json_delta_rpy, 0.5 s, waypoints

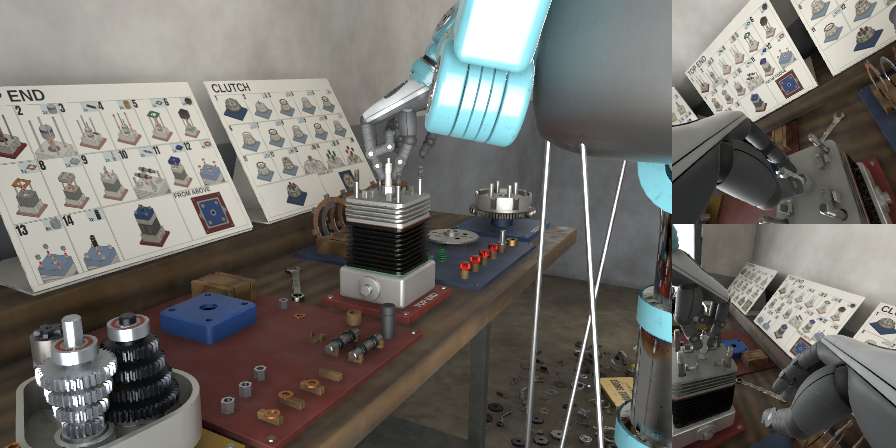R 515 -29 210, -32 39 -86, 52 84 19, 21, tips 15 29 125, 21 65 125, 4 65 125. L 412 111 196, 0 0 -100, -71 -70 0, 0, tips 16 -36 124, 17 -55 126, 6 -45 63. Base. Camera -312 704 340, 80 -55 -23, -57 -82 -1

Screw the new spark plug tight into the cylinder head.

{"right": {"position": {"x": -0.1, "y": 0.1, "z": 0.1}, "thumb": {"thumb_x": 0.5, "thumb_y": 0.6, "thumb_z": -0.3}, "index": {"index_x": 0.0, "index_y": 0.1, "index_z": 0.0}, "middle": {"middle_x": 0.0, "middle_y": 0.2, "middle_z": 0.1}}, "left": {"position": {"x": 0.1, "y": -1.3, "z": 0.0}, "rotation": {"roll": -0.1, "pitch": 0.4, "yaw": -42.1}, "grip": 0.01, "thumb": {"thumb_x": 1.1, "thumb_y": -14.1, "thumb_z": -5.0}, "index": {"index_x": 1.7, "index_y": 15.9, "index_z": -6.1}, "middle": {"middle_x": -0.1, "middle_y": 0.6, "middle_z": 0.7}}, "base": {"forward": 0.0, "left": -0.1, "turn_left": 0.0}}
